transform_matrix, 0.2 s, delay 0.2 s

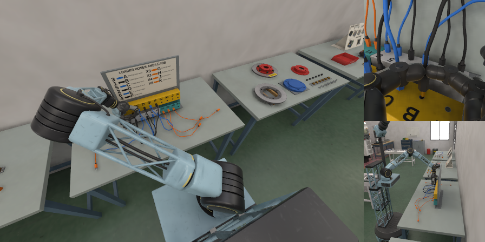R 740 221 151, 2 -45 -89, -2 89 -45, 0, tips 0 -11 158, 30 94 176, 0 11 161, -30 95 176. Base. Camera 10 173 915, 57 -25 -78, -41 -91 0
matrix: -1.000 -0.016 0.020 0.740 -0.024 0.892 -0.452 0.221 -0.011 -0.452 -0.892 0.151; gripper: 0.000; thumb: 0.000 -0.011 0.158; index: 0.030 0.094 0.176; middle: 0.000 0.011 0.161; ring: -0.030 0.095 0.176
base: 0.000 0.000 0.000

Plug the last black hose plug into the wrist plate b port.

matrix: -0.992 -0.034 0.120 0.747 -0.082 0.905 -0.417 0.223 -0.095 -0.423 -0.901 0.156; thumb: 0.000 0.009 0.144; index: 0.030 0.095 0.176; middle: 0.000 -0.021 0.136
